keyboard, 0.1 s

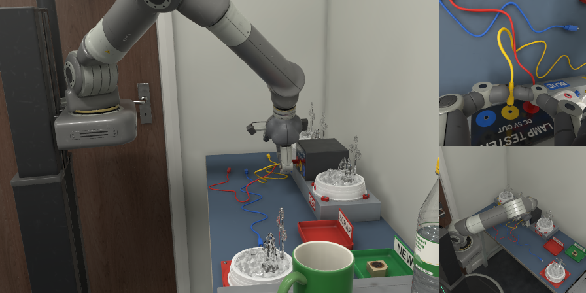R 166 423 1224, 2 94 34, -4 -34 94, 3, tips 0 -17 156, 30 126 155, 0 10 159, -30 126 155. Camera 1303, -1 28 96, 100 4 0

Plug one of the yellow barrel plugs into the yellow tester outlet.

> d6 w1 q1 x3
